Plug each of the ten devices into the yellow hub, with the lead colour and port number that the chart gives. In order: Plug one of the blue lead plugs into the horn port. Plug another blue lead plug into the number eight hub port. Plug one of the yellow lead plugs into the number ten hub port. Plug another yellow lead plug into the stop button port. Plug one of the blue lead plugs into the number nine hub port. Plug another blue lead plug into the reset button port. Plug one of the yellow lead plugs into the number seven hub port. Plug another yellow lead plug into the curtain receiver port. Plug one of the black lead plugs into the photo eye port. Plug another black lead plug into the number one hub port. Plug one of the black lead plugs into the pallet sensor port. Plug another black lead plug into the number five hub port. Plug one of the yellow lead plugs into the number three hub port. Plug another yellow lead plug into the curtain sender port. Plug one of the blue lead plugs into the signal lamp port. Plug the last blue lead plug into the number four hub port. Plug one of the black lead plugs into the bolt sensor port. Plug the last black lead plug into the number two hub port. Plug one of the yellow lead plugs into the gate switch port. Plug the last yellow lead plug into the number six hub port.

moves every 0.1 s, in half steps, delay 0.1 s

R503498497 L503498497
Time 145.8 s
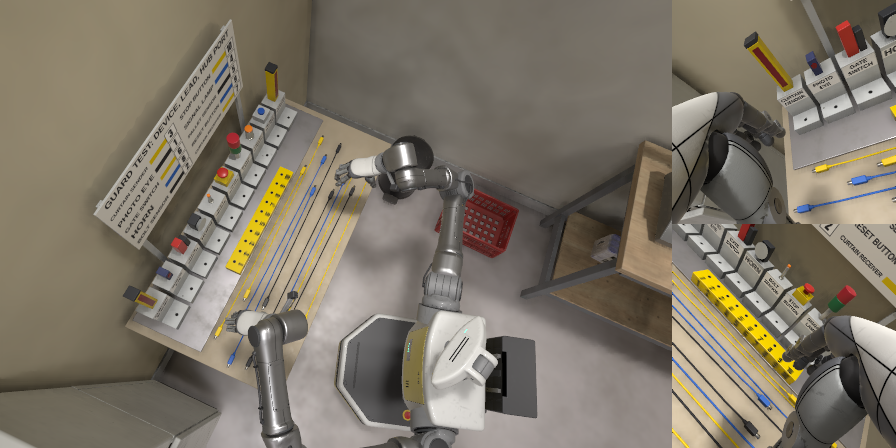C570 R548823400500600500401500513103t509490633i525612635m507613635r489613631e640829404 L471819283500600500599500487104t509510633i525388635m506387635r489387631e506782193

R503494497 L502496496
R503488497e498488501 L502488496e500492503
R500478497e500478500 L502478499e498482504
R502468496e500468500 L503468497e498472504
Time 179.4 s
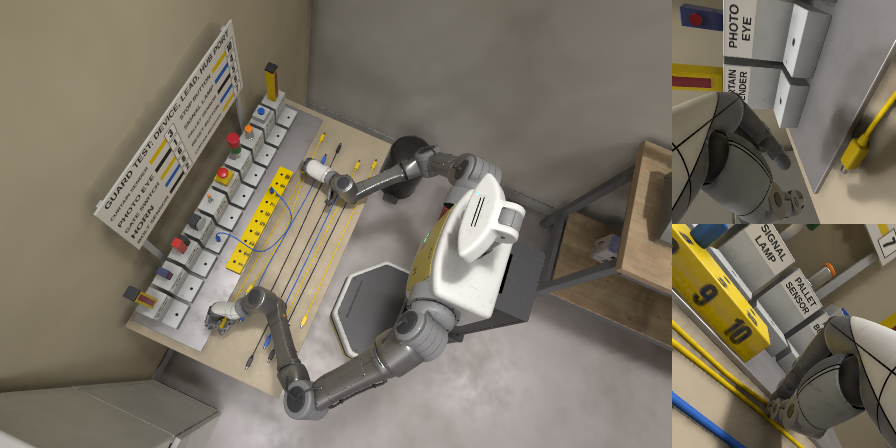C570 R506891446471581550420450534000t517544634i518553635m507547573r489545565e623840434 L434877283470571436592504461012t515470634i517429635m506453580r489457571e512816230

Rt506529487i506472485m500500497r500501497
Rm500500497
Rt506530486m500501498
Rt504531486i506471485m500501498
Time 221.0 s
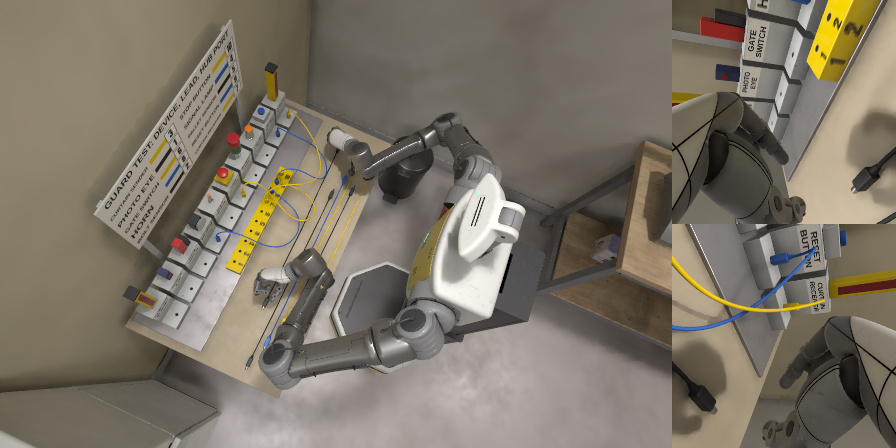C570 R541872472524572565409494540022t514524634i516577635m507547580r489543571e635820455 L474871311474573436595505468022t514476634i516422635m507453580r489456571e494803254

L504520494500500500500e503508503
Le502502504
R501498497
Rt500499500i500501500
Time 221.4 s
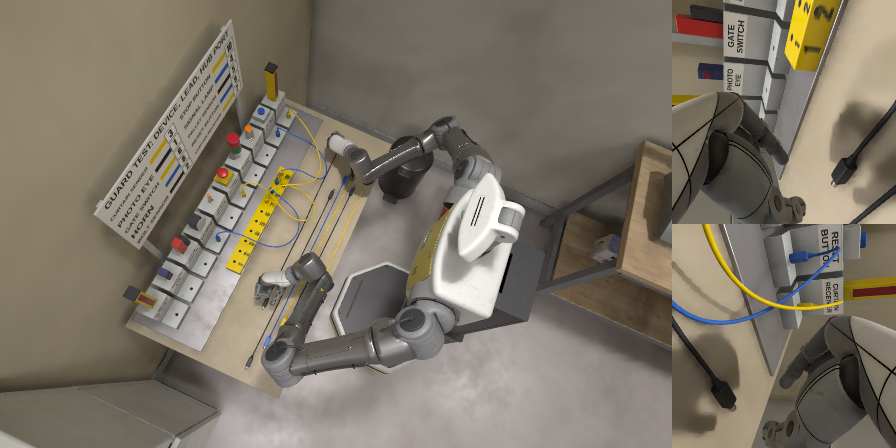C570 R541877472524571566408495539022t514524634i516577635m507547580r489543571e634822454 L474877309474571435594504467022t514476634i516422635m507453580r489456571e495806254

R499520498t500503500i500497500 L499520498500504500500t501497500i500504500
R499552498499498498500t501504500i500496500 L502550499498508501500t501495500i500505500
R499564498e487518486 L504562498498508501500i500505500
R500554500t501503500i500496500 L502554499t501496500i500505500
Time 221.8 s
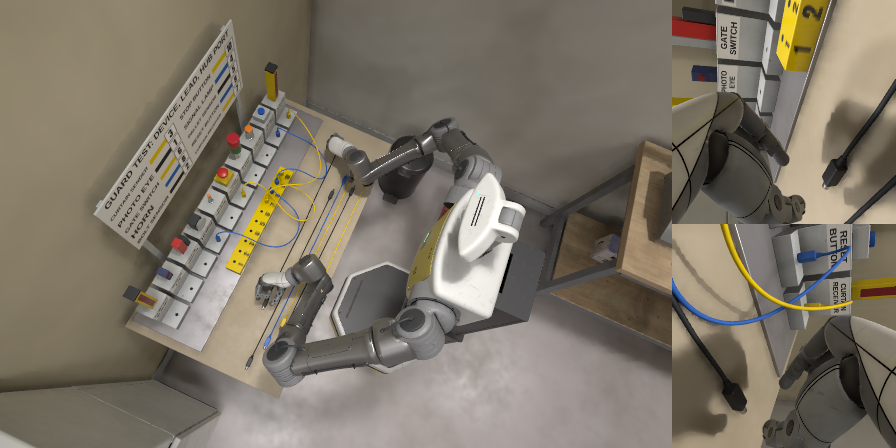C570 R541884472525571566408496538018t515527634i516575635m507547580r489543571e633825452 L474884310472570435593504464017t515472634i517426636m507453580r489456571e497810256

R500536500i500496500 L502538499503502501500t501497500i500505500
R501522497t501502500i500496500 L502524499t501497500i500505500e503506507
R503512497t501503500i500496500 L503512497t500497500i500506500
Rt500503501i500496500 L501504497t500497500i500506500
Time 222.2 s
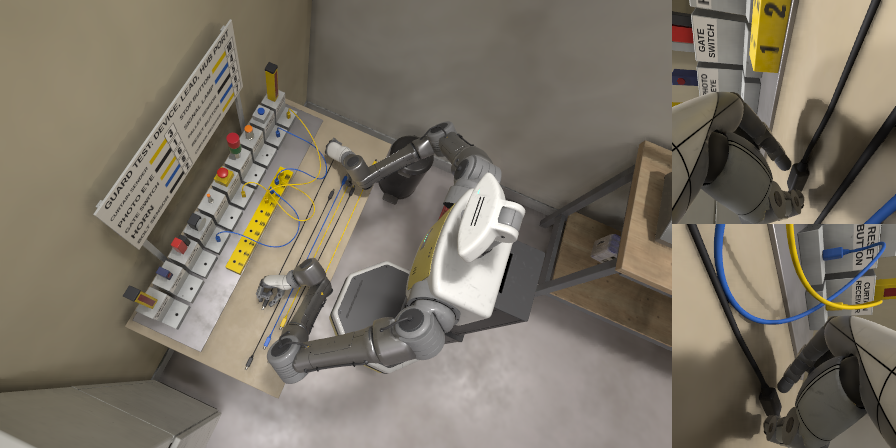C570 R541892472525571566408496538013t515529634i517571635m507547580r489543571e632827450 L474892310470570435593505463010t515469634i517431636m507453580r489456571e499812257

Ri500496500 Lt500497500i500506500
Rt500503500i500495500 Lt501496500i501506500
Rt501505500i500495500 Li501506500
Rt501505500i500495500 Lt500494499i501508498
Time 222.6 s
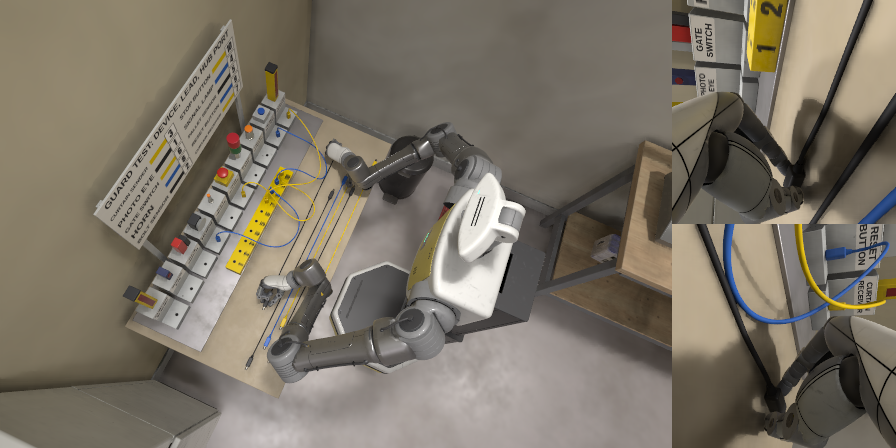C570 R541892472524571566408496538007t516533634i517566636m507547580r489543571e632827450 L474892310470571436593505463004t516466634i517437636m507453580r489456571e499812257

Rt501504500i501495500 Lt501482494i503520492m500500497r500500498
Rt500501499i500498499 Lt503470487i506530484r500500497
Rt501514495i502486494m500500498r500500499 Lt504467485i507531483m500500496r500500497
Rt503526489i505475488m500500496r500500497 Lt504466485i507532483m500500497r500500497
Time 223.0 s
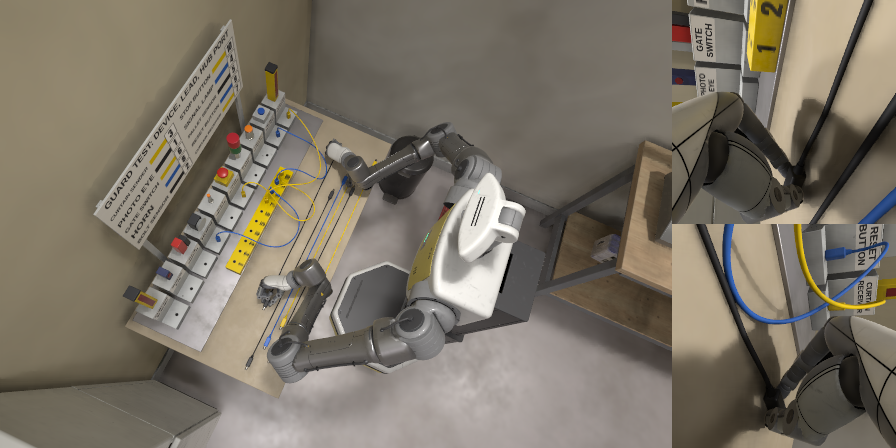C570 R541892472524571566408496538004t516535635i517563636m507547580r489543571e632827450 L474892309470571436593505463002t516465634i517440636m507453578r489456569e499812257

Rt504533485i506470484 Lt504466485m500500497r500500497
Rt504532486i506470485m500500497r500500497 Lt504467486m500500497r500500497
Rt503531486m500500497r500500497 Lt504467486m500500497r500499497
R501474491t503531486m500500497r500500497 L504484498t504467486m500500497r500499497
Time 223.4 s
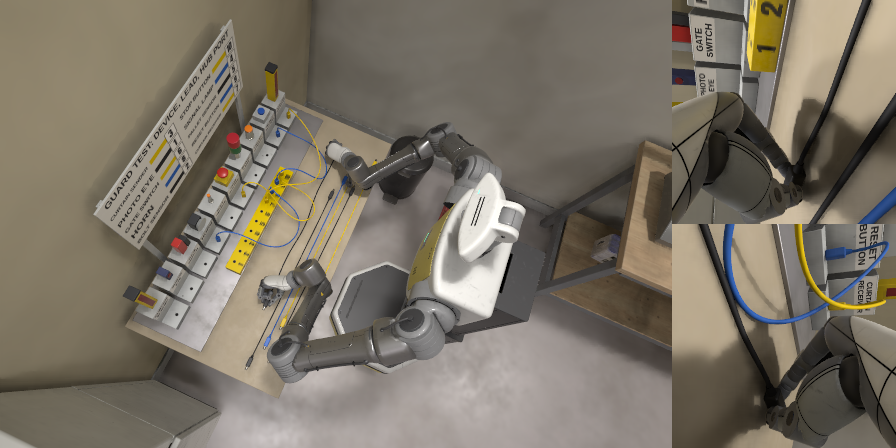C570 R541892472524571566408496538001t516537634i517562635m507547576r489543567e632827450 L474892310470571436593505463002t516464634i517440636m507453574r489456565e499812257

R504440479499500503500t503531486m500500497r500501497 L509462501502500499500t504467485m500500497r500499497
R510410463492504508500t503531487m500500497r500501497e516480517 L513440499513496499500t504467485m500500497r500499497
R515394448483508516500t503531487m500500497r500501497e522480517 L515424494523492499500t504467485m500500497
R515390433476512521500t503531487m500500497r500501497e520490507 L517418488532490499500t504467486m500499497r500499499
